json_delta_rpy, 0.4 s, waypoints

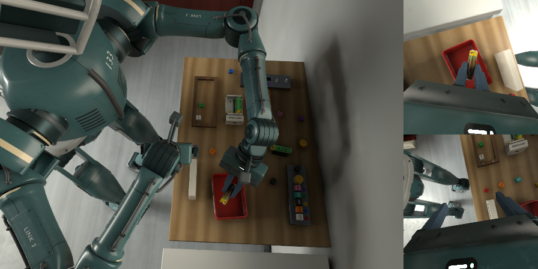R 312 0 122, -20 45 -87, 91 42 1, 110. L 498 -17 65, -6 -51 -86, -100 10 1, 17. Base. Camera 513 -245 841, -19 40 -90, 89 46 2

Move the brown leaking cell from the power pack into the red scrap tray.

{"right": {"position": {"x": 0.0, "y": 0.1, "z": -0.2}}, "left": {"position": {"x": 0.8, "y": 0.5, "z": -39.6}, "grip": 0.00}, "base": {"forward": -0.1, "left": -0.2, "turn_left": 0.0}}
